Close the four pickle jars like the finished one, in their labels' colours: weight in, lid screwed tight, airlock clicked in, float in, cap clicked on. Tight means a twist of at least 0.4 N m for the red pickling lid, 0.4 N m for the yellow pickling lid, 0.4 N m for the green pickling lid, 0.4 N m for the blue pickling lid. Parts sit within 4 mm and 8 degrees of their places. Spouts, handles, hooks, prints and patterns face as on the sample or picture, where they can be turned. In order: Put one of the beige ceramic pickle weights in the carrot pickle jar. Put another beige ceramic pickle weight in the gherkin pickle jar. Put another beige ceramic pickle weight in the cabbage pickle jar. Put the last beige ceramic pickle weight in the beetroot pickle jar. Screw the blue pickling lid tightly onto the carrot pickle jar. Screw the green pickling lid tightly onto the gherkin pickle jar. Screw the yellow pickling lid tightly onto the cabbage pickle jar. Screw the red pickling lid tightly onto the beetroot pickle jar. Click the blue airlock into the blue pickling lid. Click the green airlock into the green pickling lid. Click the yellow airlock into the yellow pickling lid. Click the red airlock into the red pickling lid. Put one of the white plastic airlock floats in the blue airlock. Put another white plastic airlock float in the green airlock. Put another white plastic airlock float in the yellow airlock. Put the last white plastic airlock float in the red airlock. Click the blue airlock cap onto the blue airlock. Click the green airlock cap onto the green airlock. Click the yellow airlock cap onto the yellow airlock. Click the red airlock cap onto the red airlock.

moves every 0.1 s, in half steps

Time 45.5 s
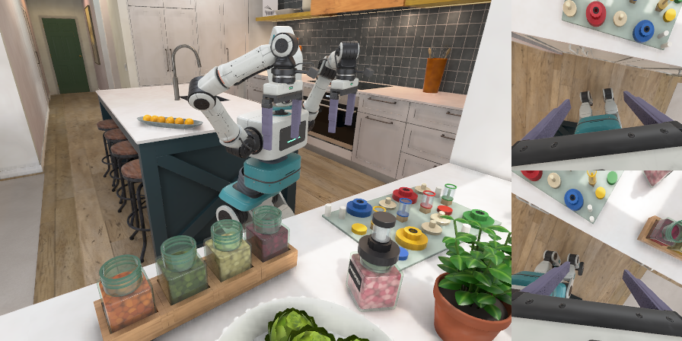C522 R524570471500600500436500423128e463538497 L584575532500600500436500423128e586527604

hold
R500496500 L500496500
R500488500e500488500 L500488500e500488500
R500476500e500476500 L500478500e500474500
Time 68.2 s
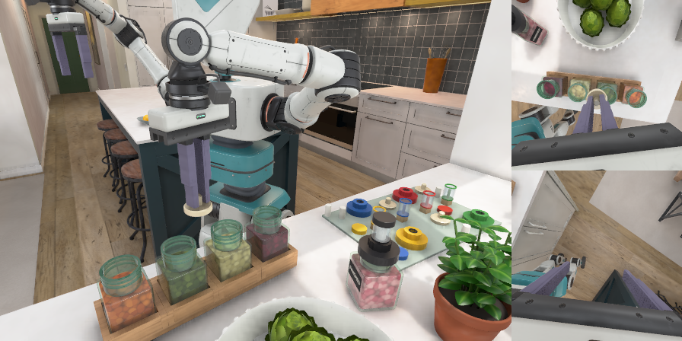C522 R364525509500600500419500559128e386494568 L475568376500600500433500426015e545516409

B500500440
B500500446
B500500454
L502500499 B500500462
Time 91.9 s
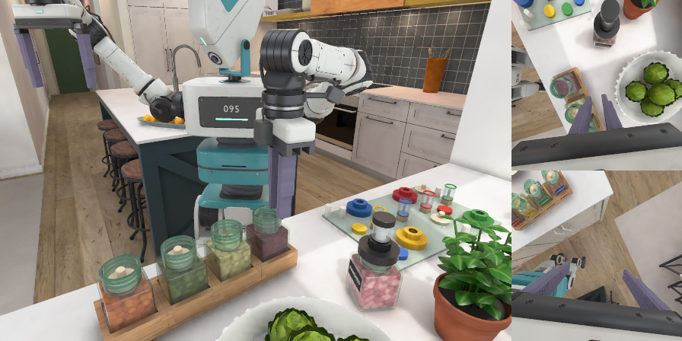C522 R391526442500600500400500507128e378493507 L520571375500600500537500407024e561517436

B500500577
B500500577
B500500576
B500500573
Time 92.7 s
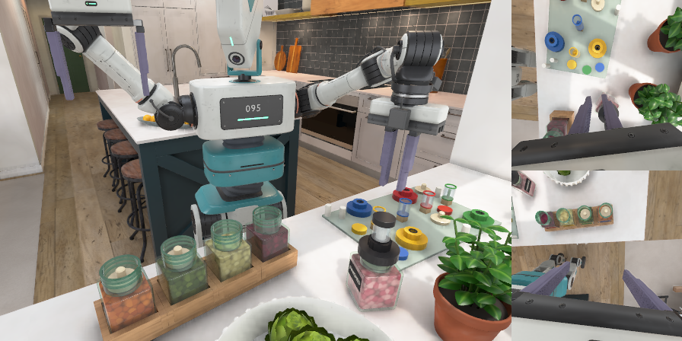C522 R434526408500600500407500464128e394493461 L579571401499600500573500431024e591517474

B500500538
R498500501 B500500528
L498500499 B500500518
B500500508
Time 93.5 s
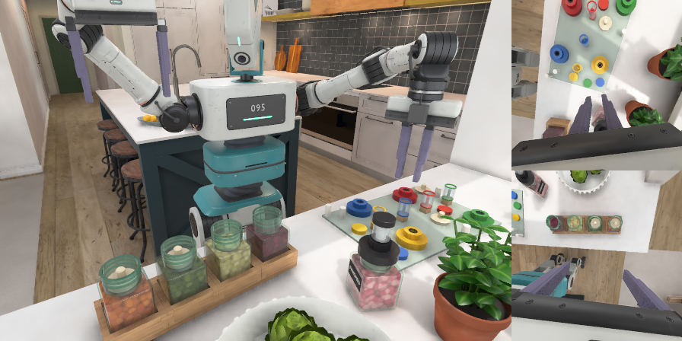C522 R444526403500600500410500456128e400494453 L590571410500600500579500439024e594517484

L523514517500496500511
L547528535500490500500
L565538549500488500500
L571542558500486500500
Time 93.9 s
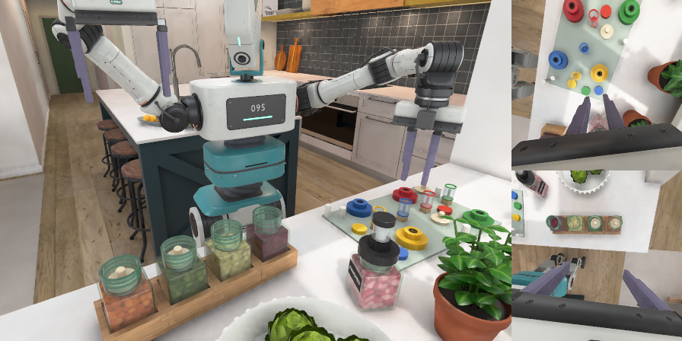C522 R444526403500600500410500456128e400494453 L597575415500600500582500442031e603519491

L573544559500484500500
L575544559500484500500
L577546558500482500500
L575546559501482502500e536518557
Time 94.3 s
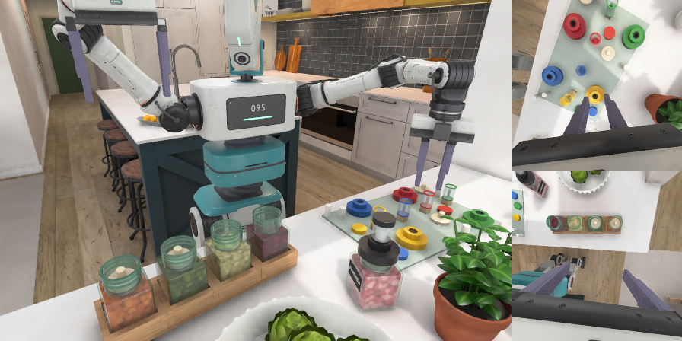C522 R444526403500600500410500456128e400494453 L613585428500600499588500453035e615523505

L575546559502484499500
L575544559502484499500
L573544557500486500500
L570542554500488500500
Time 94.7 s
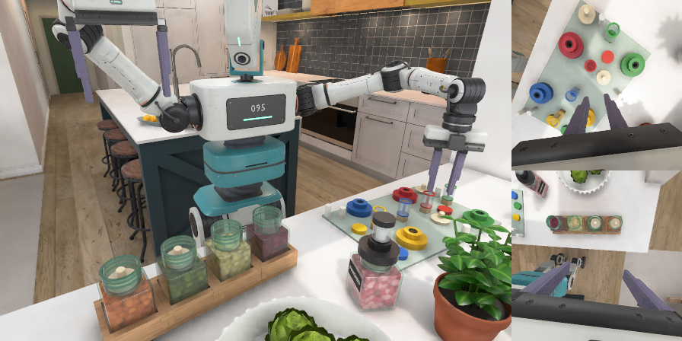C522 R444526403500600500410500456128e400494453 L630595440500600500594500465035e621528517

L555534545
L539524531499496498500
L521512515
hold
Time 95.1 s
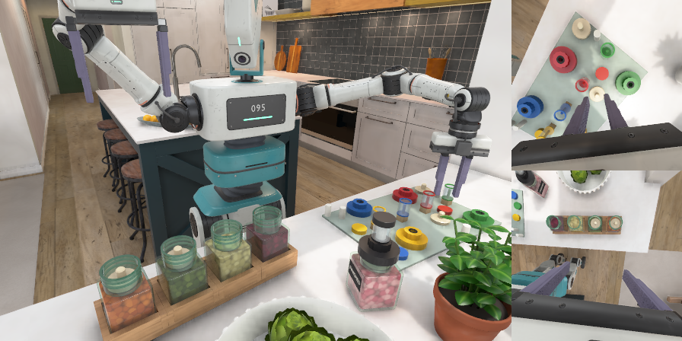C522 R445526403500600500410500456128e400494453 L641602449500600499595500469035e624532523

L502500499502500499500
L500500500
hold
L499504498
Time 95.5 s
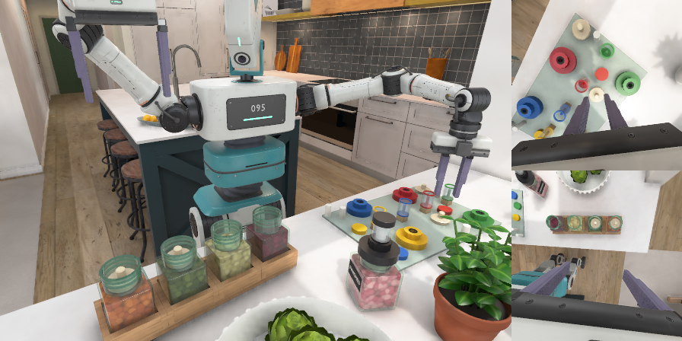C522 R444526403500600500410500456128e400494453 L642602449500600500595500469035e624532522

L497528488
L493554481
L494566485
L498562494e502518491
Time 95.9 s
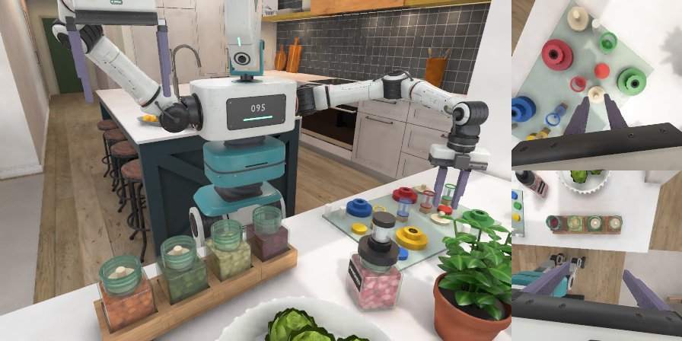C522 R444526403500600500410500456128e400494453 L641612446500600500595500469035e624535519

L500544500e501508496
L498522501
L498508501
hold
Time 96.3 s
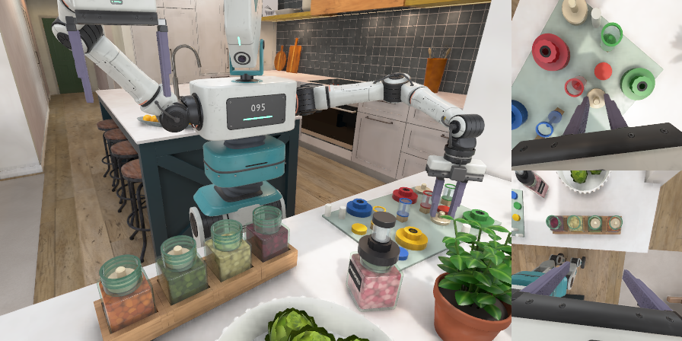C522 R445526403500600500410500456128e400494453 L641618446500600500595500469035e624537518

hold
L500500500500500500474
hold
hold
hold
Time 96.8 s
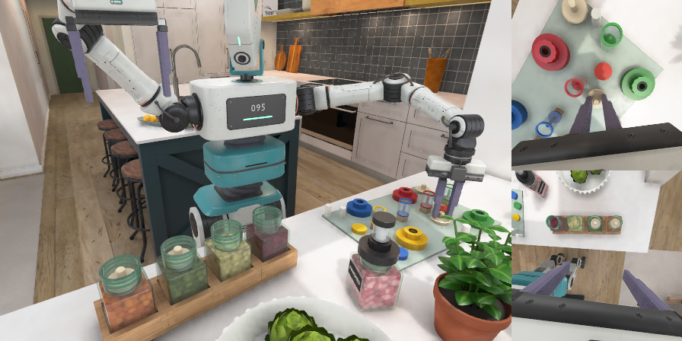C522 R444526403500600500410500456128e400494453 L641619446500600500595500469023e624537518

hold
hold
hold
L500500500500500500494
L500500500500500500504
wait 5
L500472500
L500442500
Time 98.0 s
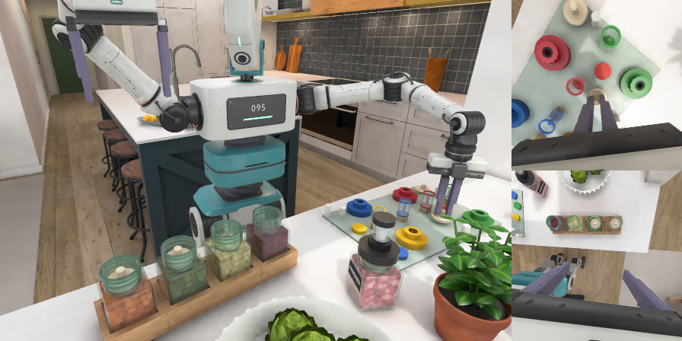C522 R445526403500600500410500456128e400494453 L641614446500600500595500469015e624536519

L498418499
L491410498
L466420488
L436438477
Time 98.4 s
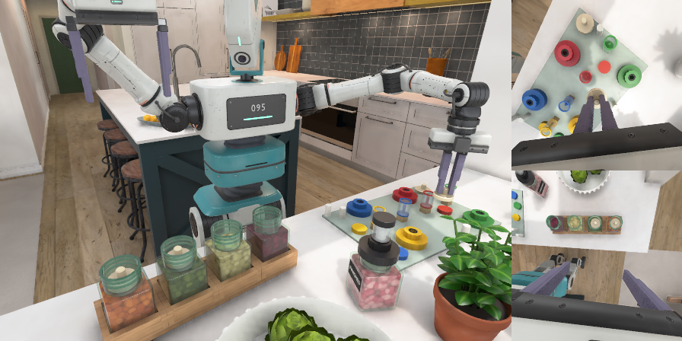C522 R445526403500600500410500456128e400494453 L637598445500600500595500469015e622530519

L416452472
L411460470e482468478
L411464470e479468476
L409462470e478472473
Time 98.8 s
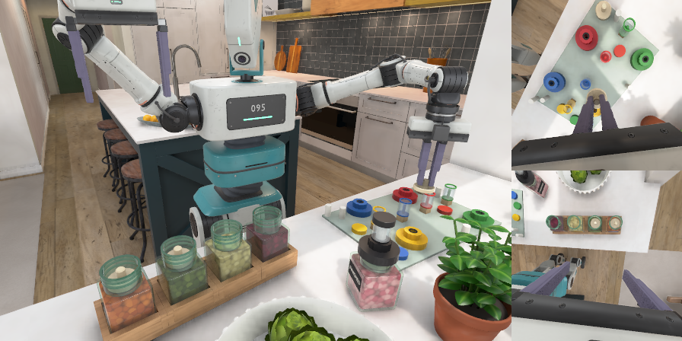C522 R444526403500600500410500456128e400494453 L616588438501600500595499469015e618523514

L409462470e477474469
L411462470e474474465
L411462470e470472464
L411462470e465472462
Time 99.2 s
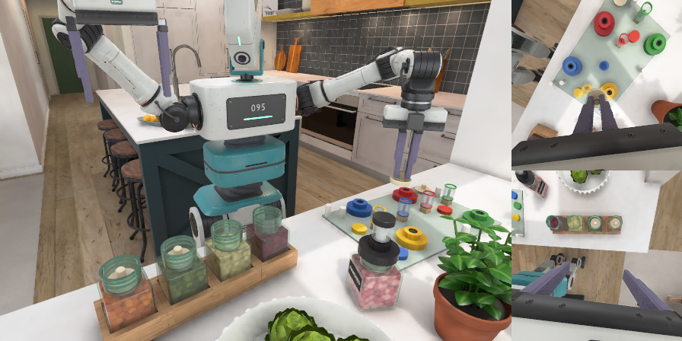C522 R445526403500600500410500456128e400493453 L596579432501600500595499469015e612517506

L412462471e463474460
L412462471e458476459
L411462470e454476460
L416464470e452478461
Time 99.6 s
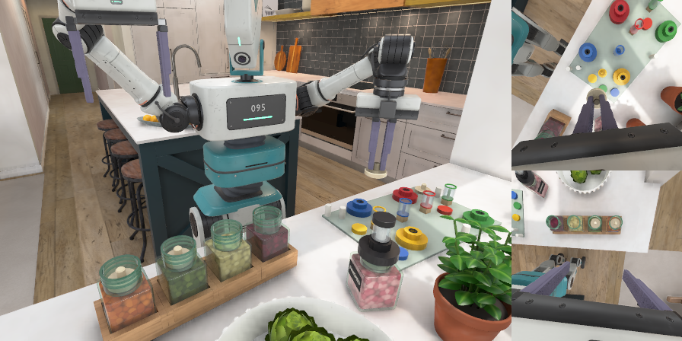C522 R444526403500600500410500456128e400494453 L579572426501600500595499469015e603511497

L427470476e458482468
L445478481e467486476
L470486489
hold
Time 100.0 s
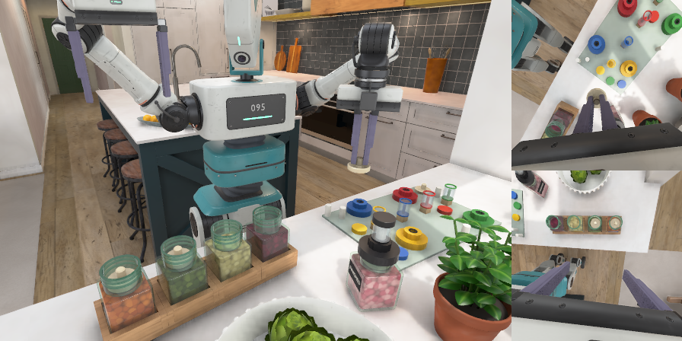C522 R444526403500600500410500456128e400493453 L566567422501600500595499469015e595508491

hold
hold
B500500499
B500500492
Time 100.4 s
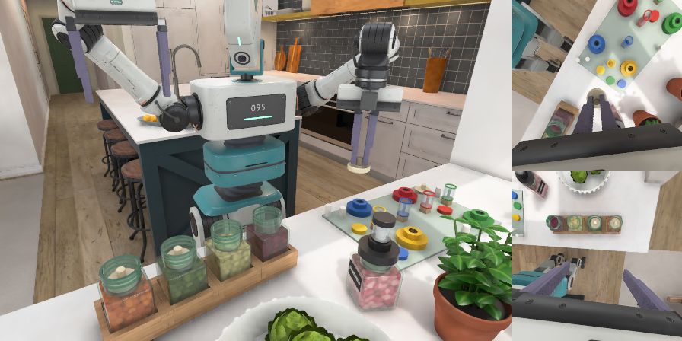C522 R444526403500600500410500456128e400493453 L566567422500600500595500469015e595508491

B500500480
R498500501 L498500501 B500500467
R496500501 L496500499 B500500454
B500500443
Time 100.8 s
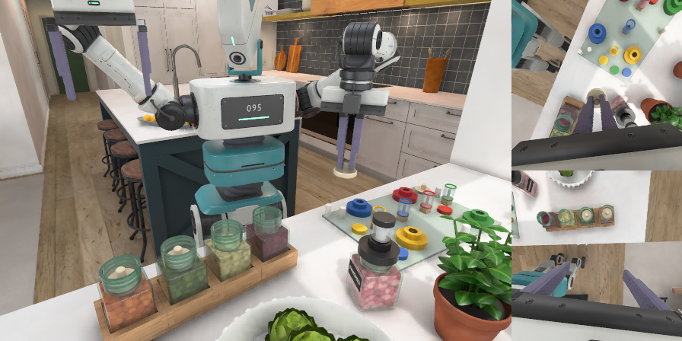C522 R431526410500600500406500467128e394494462 L554567414500600500591500458015e592508481

B500500435
R498500501 B500500430
B500500428
B500500429
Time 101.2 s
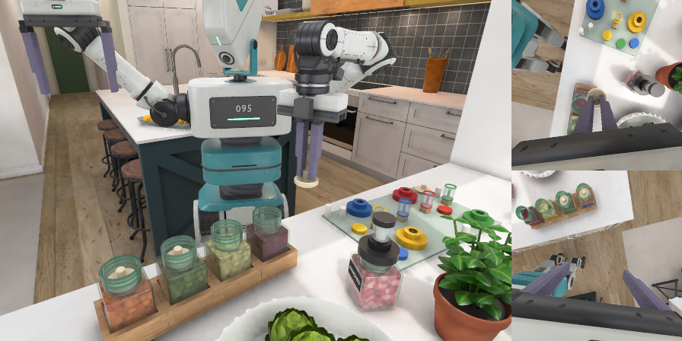C522 R407526425500600500401500488128e383494483 L529567403500600500580500440015e580508461

B500500432
B500500437
B500500446
B500500457
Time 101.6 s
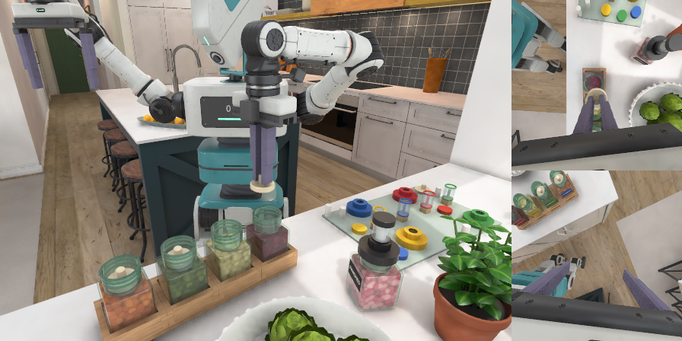C522 R391526442500600500400500506128e378494505 L506567398501600500567500426015e567508444

R502500499 B500500470
B500500483
R503500497 L504500499501500502500
hold
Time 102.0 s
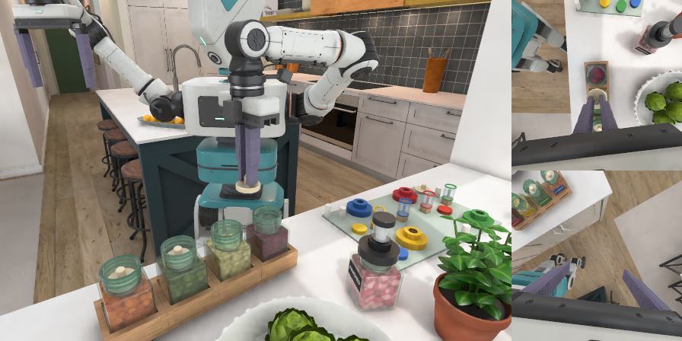C522 R388526446500600500401500510128e377494512 L501567397500600500564500423015e562508440

hold
hold
hold
L482516488
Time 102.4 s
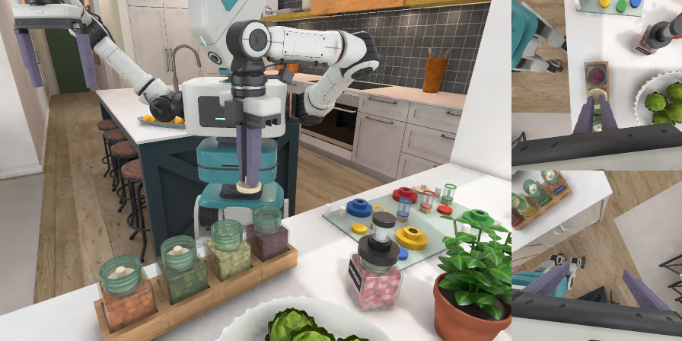C522 R388526446500600500401500510128e377493511 L501567397500600500564500423015e563508440

L466534474
L453548463
L448556460
L464558472
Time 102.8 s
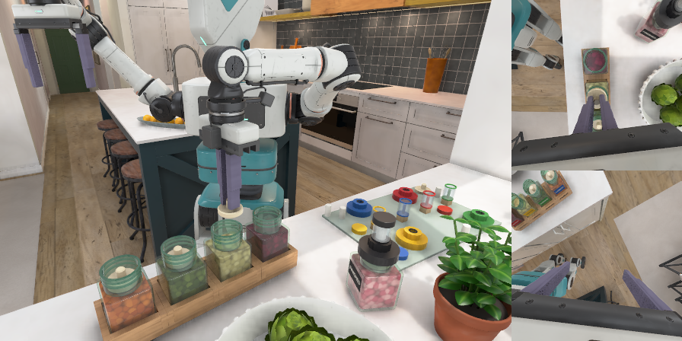C522 R388526446500600500401500510128e377493512 L491579389500600501564501423015e552514435

L484552488
L495542495
L500534500
L500530500
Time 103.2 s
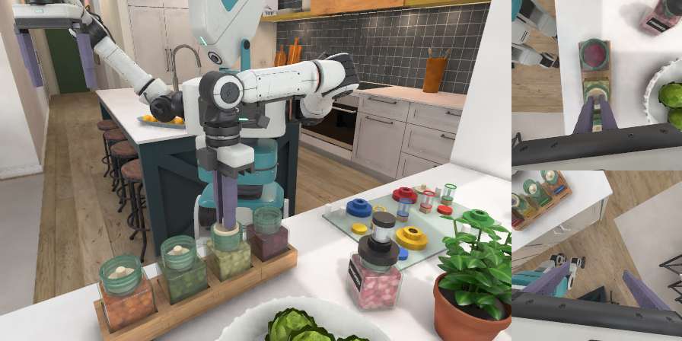C522 R388526446500600500401500510128e377493512 L490588388500600500564500423015e550519433

L500530500
L500532500
L500528500
L500516500
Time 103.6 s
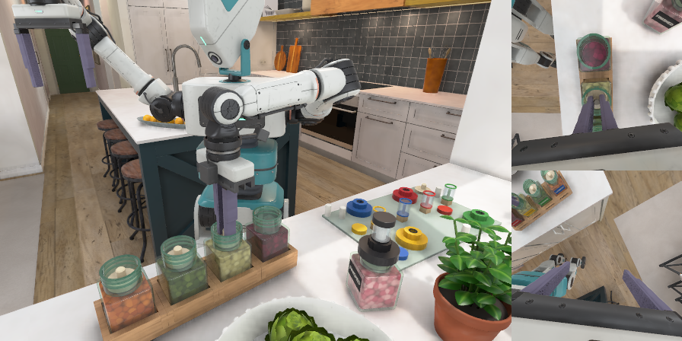C522 R388526446500600500401500510128e377493512 L490594388500600500564500423015e551521431

hold
hold
L500502500500500500510
hold
hold
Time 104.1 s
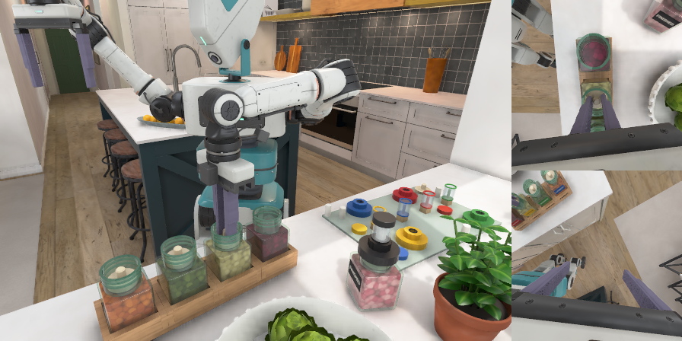C522 R388526446500600500401500510128e377493512 L490594388500600500564500423025e551522431

hold
L500486500
L500462500
L500436500
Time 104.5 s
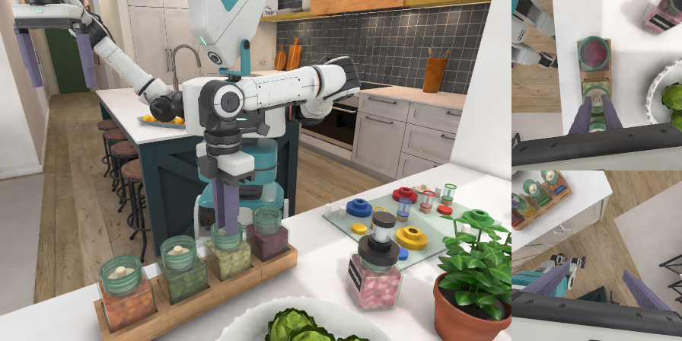C522 R388526446500600500401500510128e377493512 L490589388500600500564500423025e551520432

L500418500
L500418500e484466517
L500430500e483470515
L501452502
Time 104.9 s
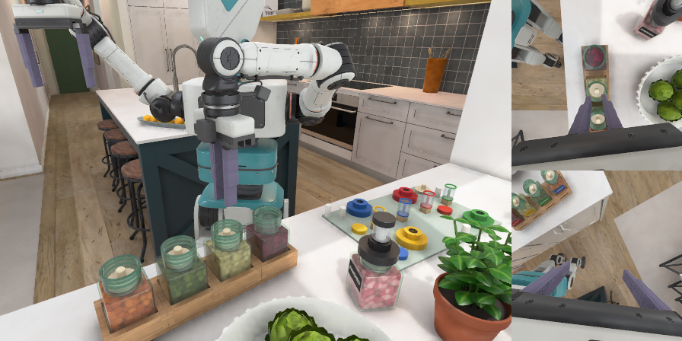C522 R388526446500600500401500510128e377493512 L490572388500600500564500423025e548514435

L498480501
hold
L500502500
hold
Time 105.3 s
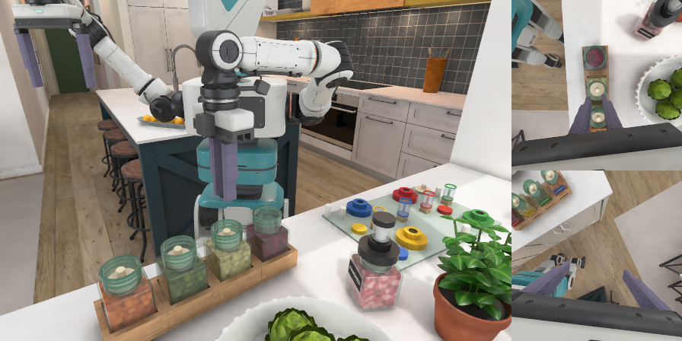C522 R388526446500600500401500510128e377493512 L490571389500600500564500423025e548513436

B500500503
B500500510
B500500521
R501500498 L502500499 B500500532
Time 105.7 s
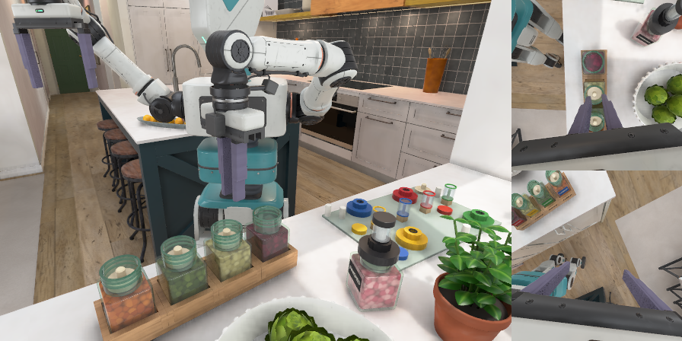C522 R391526442500600500400500506128e377493508 L495571389500600500567500426025e550513438

L504500499 B500500542
R504500499 B500500551
L502500499 B500500559
B500500566
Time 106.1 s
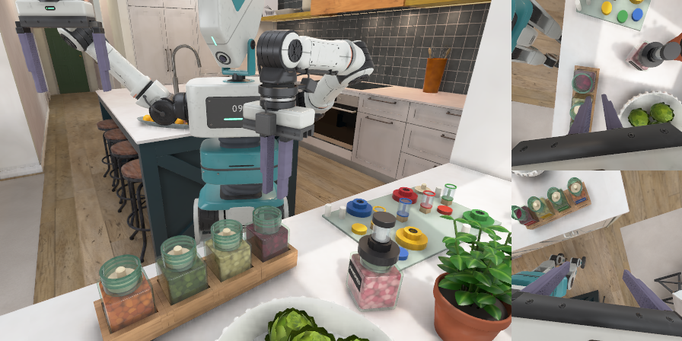C522 R407526426500600500401500489128e381493491 L518571391500600500579500438025e563513448

B500500571
B500500575
B500500577
L502500501 B500500577
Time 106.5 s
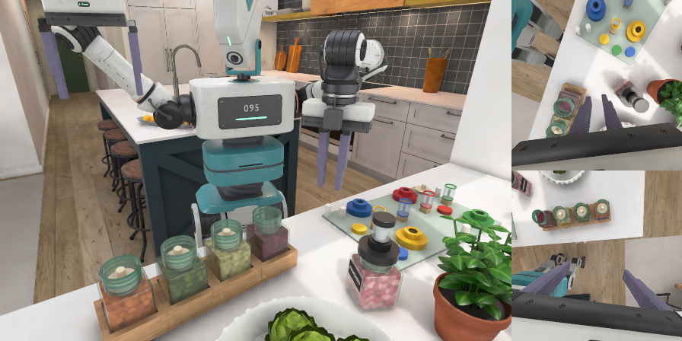C522 R431526409500600500406500466128e391493466 L548571401500600500591500458025e578513466

B500500575
R500500500 L500500500 B500500572
B500500568
B500500562
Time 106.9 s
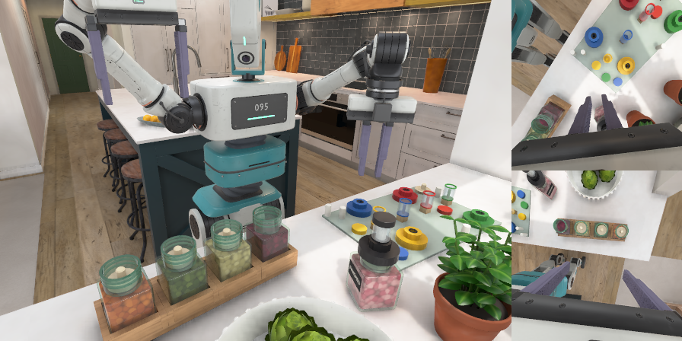C522 R457526399500600500415500447128e406493446 L573571417500600500598500479025e588513487

B500500555
B500500546
L498500499 B500500536
B500500526
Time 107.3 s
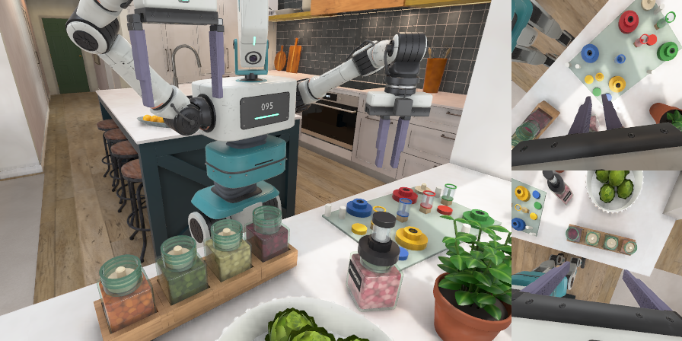C522 R474526396500600500423500436128e418493434 L586571428500600500600500492025e592513502

R498500499 B500500516
R496500499 L498500499
hold
hold
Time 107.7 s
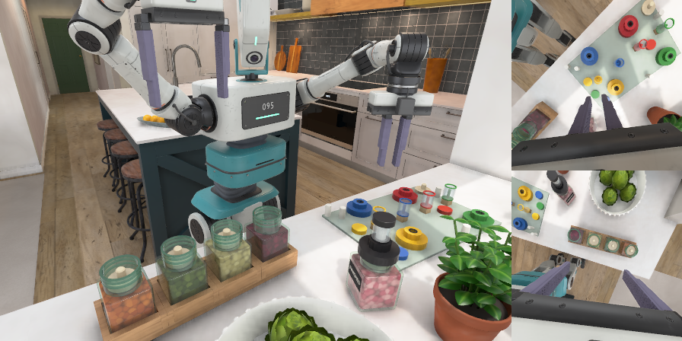C522 R475526395500600500424500435128e420493432 L587571430500600500600500494025e593513505

hold
hold
L521510524500500500511
L543522547500498500500
